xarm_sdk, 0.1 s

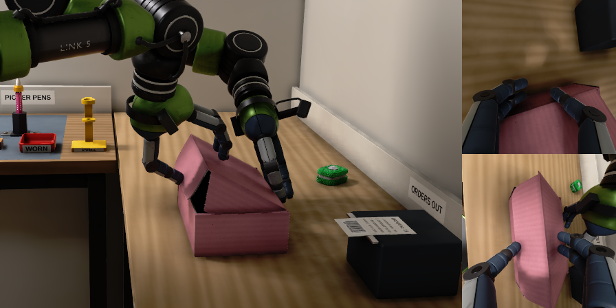R 423 -5 111, 52 37 -77, 83 -1 55, 58, tips 0 -38 145, 12 37 147, -12 37 147. L 556 10 56, 26 -33 -91, -27 -93 26, 36, tips 0 27 145, 12 -26 147, -12 -27 147. Base. Camera 275 -1004 410, 19 94 -27, 98 -18 4
right.set_servo_cartesian([422.6, -5.4, 111.2, 144.3, -18.0, 101.8])
right.set_gripper_position(388)
right.move_thumb(0.0, -37.6, 145.2)
right.move_index(11.5, 37.2, 146.5)
right.move_middle(-11.5, 36.9, 146.5)
left.set_servo_cartesian([556.1, 9.8, 55.8, 164.2, -19.4, -11.0])
left.set_gripper_position(244)
left.move_thumb(0.0, 26.9, 145.4)
left.move_index(11.5, -26.0, 146.7)
left.move_middle(-11.5, -26.6, 146.7)
base.move(0.0, 0.0, 0.0)

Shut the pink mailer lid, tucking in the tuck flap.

right.set_servo_cartesian([437.5, -5.4, 106.1, 145.2, -18.1, 101.6])
right.set_gripper_position(363)
right.move_thumb(0.0, -34.6, 145.1)
right.move_index(11.5, 37.2, 146.8)
right.move_middle(-11.5, 36.6, 146.5)
left.set_servo_cartesian([554.7, 9.8, 55.4, 164.2, -19.4, -11.2])
left.set_gripper_position(245)
left.move_thumb(0.0, 27.2, 145.4)
left.move_index(11.5, -26.8, 146.8)
left.move_middle(-11.5, -26.3, 146.7)
base.move(0.2, 0.0, 0.0)
